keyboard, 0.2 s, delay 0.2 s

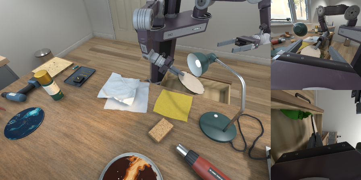R 260 575 664, 81 43 -39, 47 -89 0, 5. L 498 416 703, -98 7 -16, -14 21 97, 110. Camera 1351, -6 72 69, 100 8 0

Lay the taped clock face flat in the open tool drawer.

R> d15 f12 s6 i3 e2 l2
